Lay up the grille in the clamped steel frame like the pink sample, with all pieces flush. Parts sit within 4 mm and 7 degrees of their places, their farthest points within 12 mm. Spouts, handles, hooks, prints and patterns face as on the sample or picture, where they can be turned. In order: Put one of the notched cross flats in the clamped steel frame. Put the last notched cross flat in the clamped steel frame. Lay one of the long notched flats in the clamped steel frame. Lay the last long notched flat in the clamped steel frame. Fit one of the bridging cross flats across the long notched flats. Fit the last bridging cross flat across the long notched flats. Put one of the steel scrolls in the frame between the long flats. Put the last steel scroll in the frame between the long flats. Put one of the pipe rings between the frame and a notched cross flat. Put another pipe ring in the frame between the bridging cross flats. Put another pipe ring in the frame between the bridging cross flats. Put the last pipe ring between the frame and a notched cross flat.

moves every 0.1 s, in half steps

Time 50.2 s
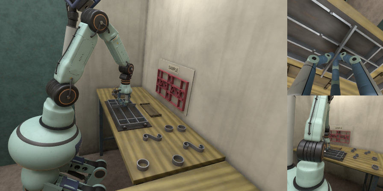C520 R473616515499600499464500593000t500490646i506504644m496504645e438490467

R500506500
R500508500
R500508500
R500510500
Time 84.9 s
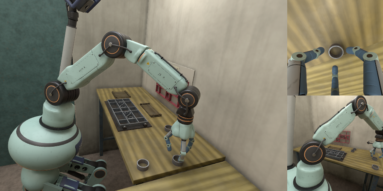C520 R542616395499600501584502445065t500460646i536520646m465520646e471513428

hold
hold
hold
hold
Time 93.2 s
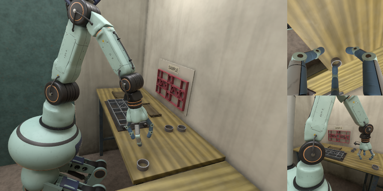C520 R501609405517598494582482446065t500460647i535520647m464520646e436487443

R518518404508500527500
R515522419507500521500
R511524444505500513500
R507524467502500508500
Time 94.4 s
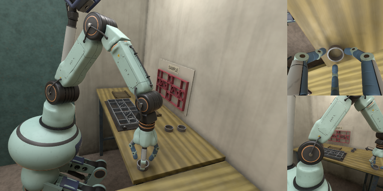C520 R504620386499600500584501446055t500465647i530518647m468518647e454498427

R500516500t500506500i495497500m505497500
R500512500t500506500i495497500m505498500
Rt500501500i500500499m505497500
R500502500t500502499i498499499m502499499
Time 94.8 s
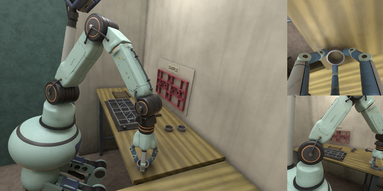C520 R504622386499600500584501446047t500470647i528516647m472516647e455499427

Rt500511496i486492495m514492495
Rt500521491i474485487m525485487
Rt500527487i467481481m532481481
hold
Ri469482482
Rt500525488m531481482
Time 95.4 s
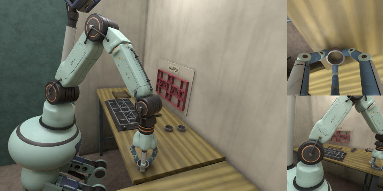C520 R504622386499600500584501446042t500472646i525515646m474516646e455500427

hold
R500496500
R500492500
R500480500
R499470503
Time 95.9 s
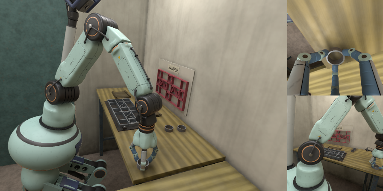C520 R504620386499600500584501446042t500472646i525515646m474516646e454499427

R497464520
R493464542
R487468568
R481474592
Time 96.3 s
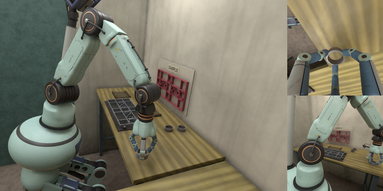C520 R502613395499600500584501446042t500472646i525515646m474516646e448494434

R478480603
R476486604
R473490606
R471490607
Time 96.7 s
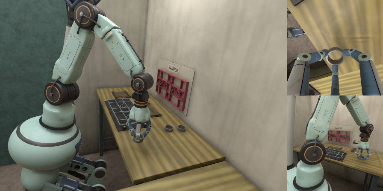C520 R497609417499600499584500446042t500472646i525515646m474516646e438488444

R470492605
R468496606
R466496605
R463498604
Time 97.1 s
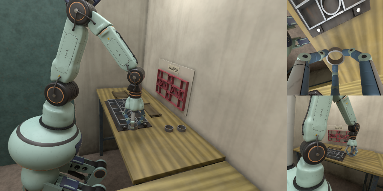C520 R490608440499600499584500446042t500472646i525515646m474516646e429484449

R462500602
R462500602
R460500603
R457502601
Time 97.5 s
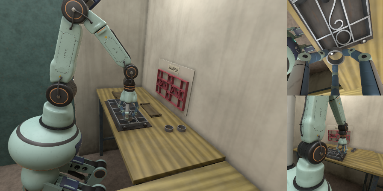C520 R482608462499600499584500446042t500472646i525515646m474516646e423483450

R456504603i469483482m530480482
R455504602
R452508601
R451510599
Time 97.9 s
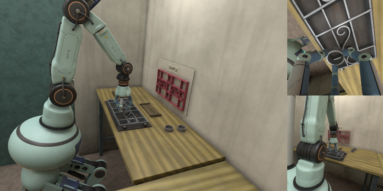C520 R472609484500600499584500446042t500472646i525515646m473515646e423483450

R455512590
R462516577
R471518559
R481518537
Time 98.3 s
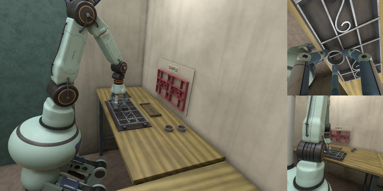C520 R463612500500600499584500446042t500472646i525515646m473515646e427484455

R491512516
hold
hold
hold
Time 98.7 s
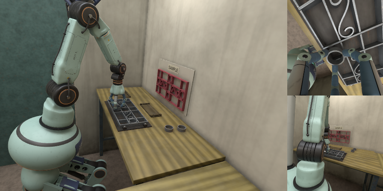C520 R462614502499600499584500446042t500472646i525515646m473515646e429485457

R501502502
R502504504
R502506504t500525489i470481483m531480482
R501506502
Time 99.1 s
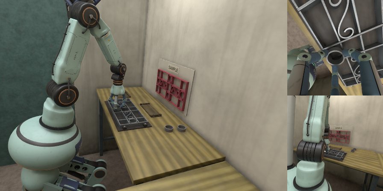C520 R462615503499600499584500446042t500472646i525515646m473515646e429485458

R500506500
R499508498
R499508498
R500508500
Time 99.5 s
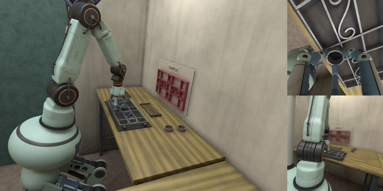C520 R462616503499600499584500446042t500472646i525515646m473515646e430486459

R501506502
R500504500
hold
hold
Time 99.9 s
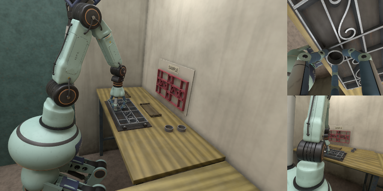C520 R462617503499600499584500446042t500472646i525515646m473515646e431486459

hold
R500502500t500513495i484490493m517490493
R500504500t500501500i499500500m501500500
Rt500498500i502501500m498501500
R500502500t500496500i503502500m496502500
R500498500t500490500i509505500m492505500
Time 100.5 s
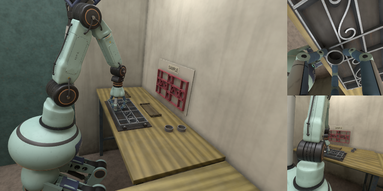C520 R462618503499600499584500446049t500468646i527516646m470516646e431486460

R500492500t500489500i510506500m491506500
R500482500t500492500i508504500m495504500
R504474498t500497500i503502500m499501500
R518470490501500497500
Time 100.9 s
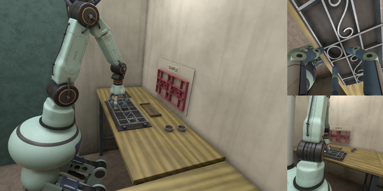C520 R463613502499600500584500446067t500459647i536521646m464521646e429485457

R535474481503500496500t500501500i499500500
R555478468506500490500
R573482458509500484500
R580486455512500475500
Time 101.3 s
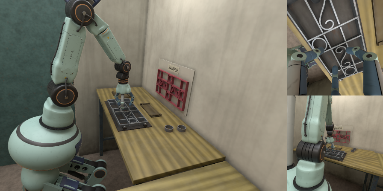C520 R476609495508600505584496446065t500460647i535521646m465520646e426483453

R580492455513500470500
R580494455511500467500
R582496454509502466500
R587498451504502470500
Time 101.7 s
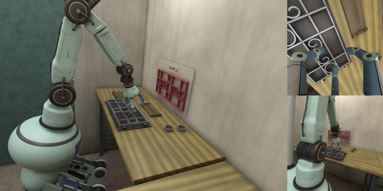C520 R494607486531594514581482444065t500460647i535521646m465520646e423483450

R589500450499502478500
R592502451494502494500
R592502452489502508500
R594504451486500521500
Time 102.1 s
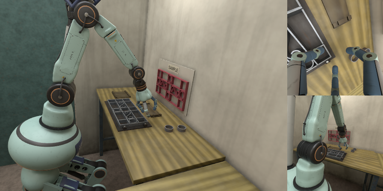C520 R514608475531595508580478444065t500460647i535521646m465520646e433486453

R591506453488500529500
R592510452489500531500
R592514455492500532500
R583518460494502526500
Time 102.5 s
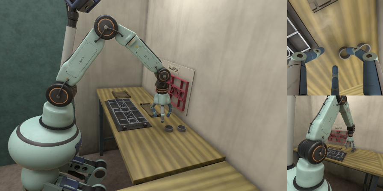C520 R533611465508600502584495446065t500460647i535521646m465520646e454496455

R568520466495502521500
R548522474496500514500
R529524487
R513516495498500501500
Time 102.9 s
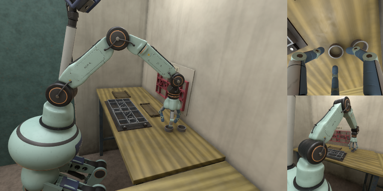C520 R542615461499600500584501445065t500460647i535521646m465520646e467507454

hold
R500500500500500500500
hold
R500500500t500505500i496497500m504498500
R500512500
R498524501t500505500m504498500
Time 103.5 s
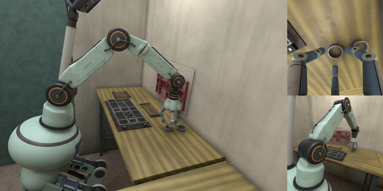C520 R542617460499600500584501445059t500463647i533519646m467519646e468508454

R500528500t500505500i496498500m504498500
R500526500t500505500i496498500m504498500
R500518500t500505500m504498500
R500512500t500505500i497498500m503498500
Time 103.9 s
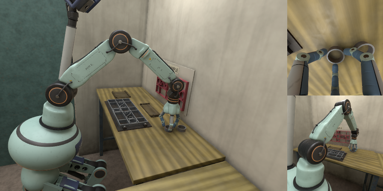C520 R542622461499600500584501445049t500469647i528517646m471517646e470510454

Rt500505500i497498500m503498500
Rt500499500i500499500m503498500
Rt500509496i489494496m511493496
Rt500519492i477487490m522487490
Rt500527487i468482482m531482482
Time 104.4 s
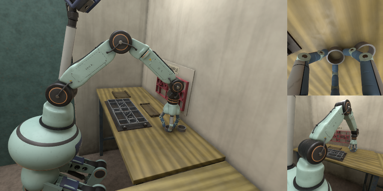C520 R542622460499600500584501445044t500471646i527515646m474515646e471510454

Rt500525489
hold
hold
R500496500
R500492500
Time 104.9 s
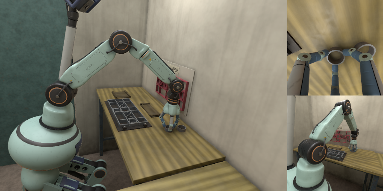C520 R542622461499600500584501445042t500473646i526515646m474515646e471510454

R500480500
R497470504
R486460512
R473458526
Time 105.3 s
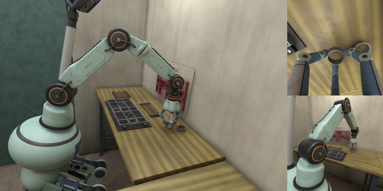C520 R541616462499600500584501445042t500473646i526515646m474515646e467507454

R454462545
R436470562
R425476572
R424484573
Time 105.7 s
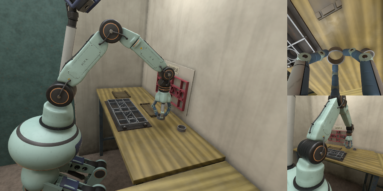C520 R528609474499600500584500445042t500473646i526515646m474515646e457499458

R423490576
R423494576
R421498577
R422500574
